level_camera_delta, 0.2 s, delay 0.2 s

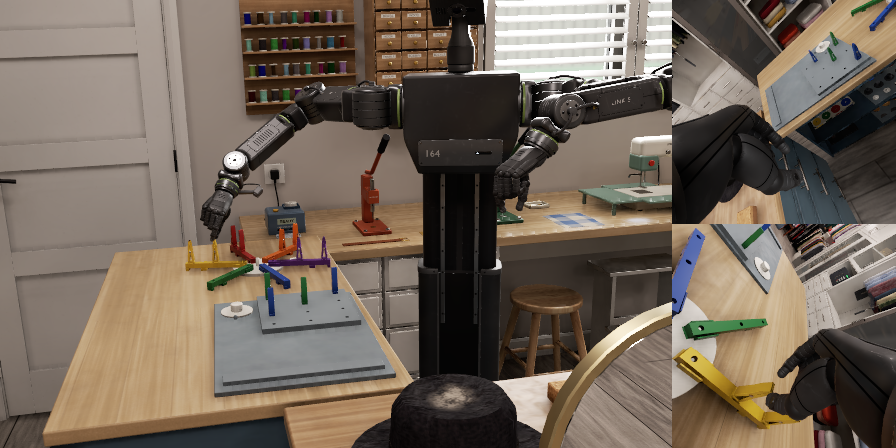R -332 464 1765, -31 95 -8, -10 -11 -99, 11, tips 12 23 104, 13 57 106, 5 37 58, -8 34 50, -18 34 46. L 329 310 1329, 0 100 0, 95 0 31, 12, tips 13 -22 105, 12 -57 106, 6 -37 62, -9 -33 56, -18 -33 50. Base. Camera 557, -1 24 97, 100 4 0

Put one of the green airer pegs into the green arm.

R531477446500460498501t501500500i500500500m500500502r500500504l500500503 L500500500500500500499t500500500i500500500m500500500r500500500l500500500 B500500500
